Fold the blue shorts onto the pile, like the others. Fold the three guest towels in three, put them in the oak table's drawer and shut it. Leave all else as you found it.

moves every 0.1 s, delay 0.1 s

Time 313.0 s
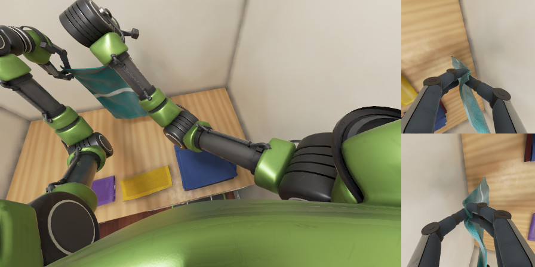C564 R431591374491594533518534408000t500493642i512505644m488507644e488606303 L380592361491594533513468594000t500500641i512490646m488476646e406620291 E488564

hold
hold
hold
hold
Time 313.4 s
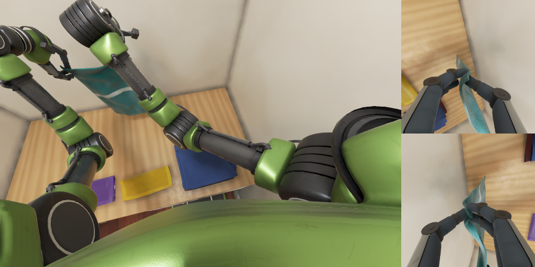C564 R431591374491594533518534408000t500493642i512505644m488507644e488606303 L380592361491594533513468594000t500500641i512490646m488476646e406620291 E488564

hold
hold
hold
hold
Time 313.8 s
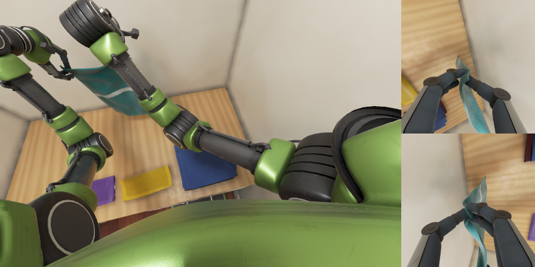C564 R431591374491594533518534408000t500493642i512505644m488507644e488606303 L380592361491594533513468594000t500500641i512490646m488476646e406620291 E488564

hold
hold
hold
hold
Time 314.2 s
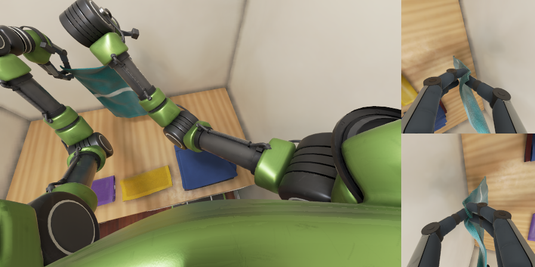C564 R431591374491594533518534408000t500493642i512505644m488507644e488606303 L380592361491594533513468594000t500500641i512490646m488476646e406620291 E488564

hold
hold
hold
hold
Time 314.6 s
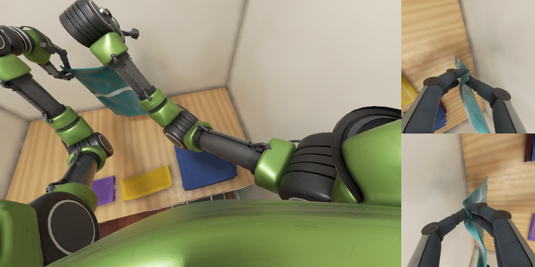C564 R431591374491594533518534408000t500493642i512505644m488507644e488606303 L380592361491594533513468594000t500500641i512490646m488476646e406620291 E488564

hold
hold
hold
hold
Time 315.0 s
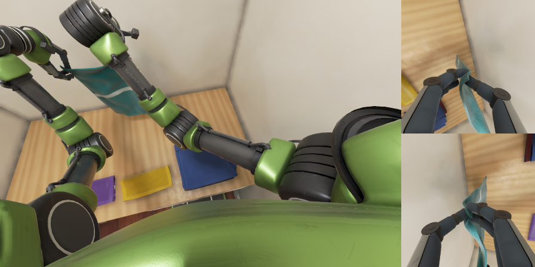C564 R431591374491594533518534408000t500493642i512505644m488507644e488606303 L380592361491594533513468594000t500500641i512490646m488476646e406620291 E488564

hold
hold
hold
hold
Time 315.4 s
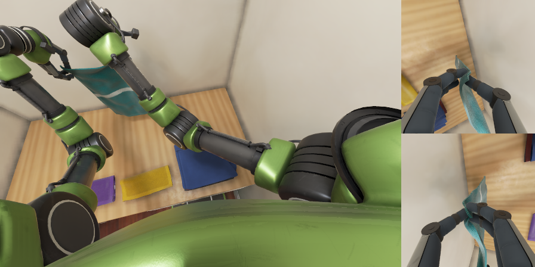C564 R431591374491594533518534408000t500493642i512505644m488507644e488606303 L380592361491594533513468594000t500500641i512490646m488476646e406620291 E488564

hold
hold
hold
hold
hold
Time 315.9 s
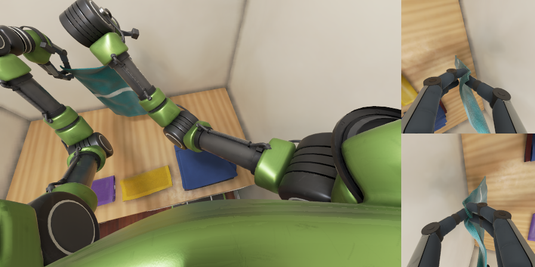C564 R431591374491594533518534408000t500493642i512505644m488507644e488606303 L380592361491594533513468594000t500500641i512490646m488476646e406620291 E488564

hold
hold
hold
hold
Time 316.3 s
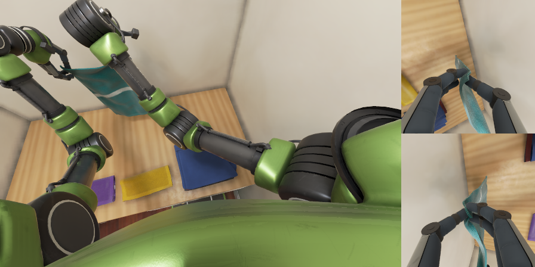C564 R431591374491594533518534408000t500493642i512505644m488507644e488606303 L380592361491594533513468594000t500500641i512490646m488476646e406620291 E488564

hold
hold
Lt500509505i500500501m500504500
hold
Lm500504501
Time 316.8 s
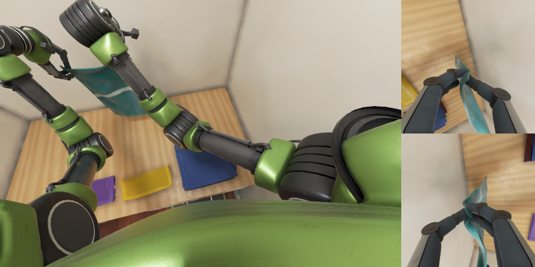C564 R431591374491594533518534408000t500493642i512505644m488507644e488606303 L380592361491594533513468594001t500502642i512489648m488478646e406620291 E488564

Lt500505502i500501499m500504500
Lm500505500
Lm500506500
Lm500505500
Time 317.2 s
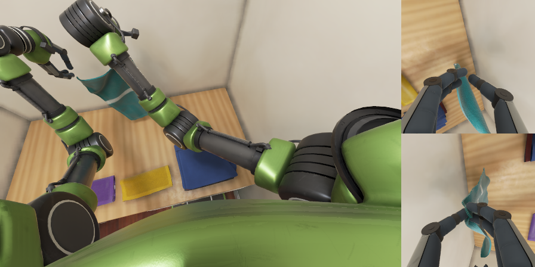C564 R431591374491594533518534408000t500493642i512505644m488507644e488606303 L380592361491594533513468594005t500509645i512490647m488484647e406620291 E488564

Lm500505500
Lm500505500
Lm500505500
Lm500505500
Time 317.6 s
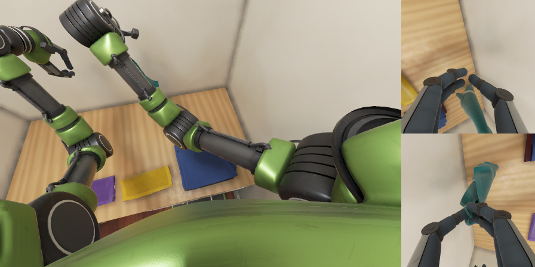C564 R431591374491594533518534408000t500493642i512505644m488507644e488606303 L380592361491594533513468594002t500509645i512490647m488489647e406620291 E488564

Lm500506500
Li500501500m500503500
L501499498t500489495i500509496m500508496
L500498498500499500500t500478488i500518492m500515492
